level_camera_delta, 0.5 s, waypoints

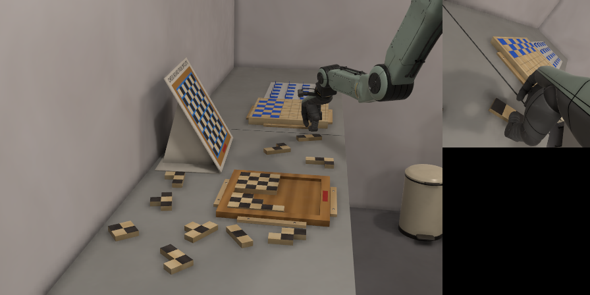R 323 620 1905, 0 100 4, -16 -3 99, 15, tips 22 32 129, 23 81 131, 8 53 90, -13 48 80. Base. Camera 660, 0 34 94, 100 0 0

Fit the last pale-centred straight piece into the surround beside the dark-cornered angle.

R500508500500498500504t500497499i500502500m500500500r500500500 B500500500
